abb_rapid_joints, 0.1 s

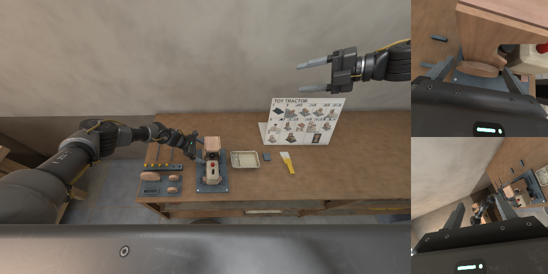R joints 94 73 -83 108 -41 24 -9, 558 -316 1332, 43 75 -50, -25 -43 -86, 70. L joints 61 16 -110 62 -19 18 -130, 541 14 879, 1 -70 -71, -100 -2 0, 110. Torso joints 938. Base. Head 0 55. Camera 123 -1 1623, 57 0 -82, 0 -100 0
T_ROB_R: MoveAbsJ [94.0,73.3,-83.4,108.1,-40.8,24.4,-9.4], vmax, fine, tool0;
T_ROB_R: g_MoveTo 70.0;
T_ROB_L: MoveAbsJ [61.4,15.7,-110.4,61.7,-19.2,18.2,-130.1], vmax, fine, tool0;
T_ROB_L: g_MoveTo 110.0;
Set_torso [937.7];
Set_base [0.0,0.0,0.0];
Set_head [-0.1,55.0];

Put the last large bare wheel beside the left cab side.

T_ROB_R: MoveAbsJ [94.0,73.3,-83.4,108.2,-40.8,24.4,-9.3], vmax, fine, tool0;
T_ROB_L: MoveAbsJ [65.4,20.1,-108.5,71.4,-21.7,14.6,-126.4], vmax, fine, tool0;
